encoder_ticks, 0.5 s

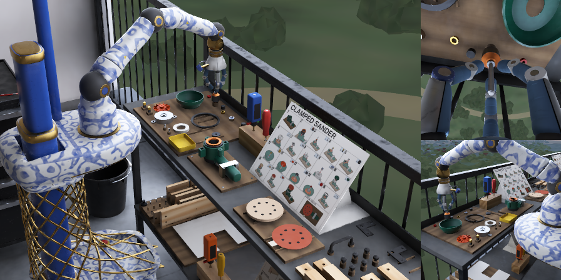R joints -21 53 -14 65 13 62 -64, 640 144 101, 1 0 -100, 32 95 1, 24, tips 0 -20 147, 17 10 147, -17 10 147. Torso joints 514. Base. Camera -596 -2048 1298, 42 76 -50, 88 -48 0
1809,2656,1892,2784,2190,2759,1320,24,0,-20,147,17,10,147,-17,10,147,514,0,0,2048

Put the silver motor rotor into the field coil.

1809,2657,1894,2793,2190,2748,1319,15,0,-15,147,12,7,147,-13,7,147,514,0,0,2048
